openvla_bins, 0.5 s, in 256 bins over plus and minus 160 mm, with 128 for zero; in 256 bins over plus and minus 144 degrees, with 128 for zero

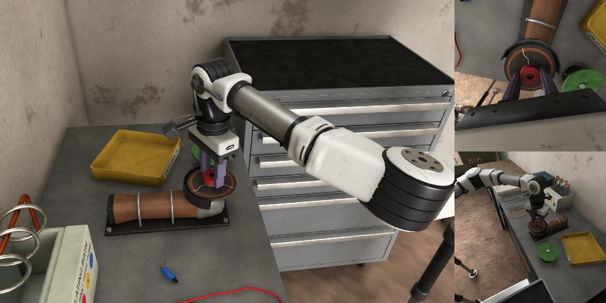R -32 51 810, -3 81 59, -60 -49 63, 38. Base. Camera 625, 4 -81 -58

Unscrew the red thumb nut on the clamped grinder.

128 128 128 130 84 97 75 128 128 128
